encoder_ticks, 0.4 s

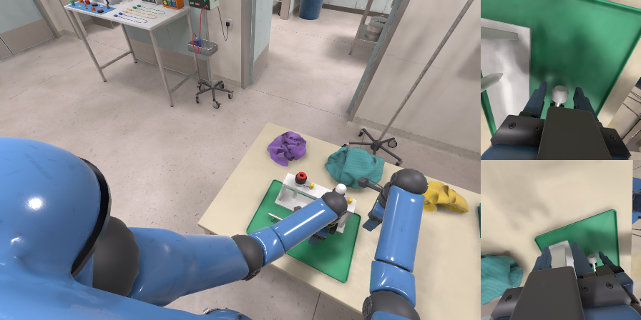R joints -3 28 79 0 -108 103, 598 -187 145, 0 0 -100, -99 17 0, 42. L joints -31 28 60 0 -88 -60, 524 -48 33, 0 0 -100, -100 1 0, 54. Torso joints 795. Base. Camera 98 36 867, 56 30 -77, 47 -88 0
2013,2372,2948,2050,823,3221,42,1699,2362,2734,2048,1049,1370,54,795,0,0,2048

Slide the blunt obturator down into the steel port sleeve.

2013,2372,2946,2050,824,3221,42,1699,2365,2716,2048,1065,1370,14,795,0,0,2048
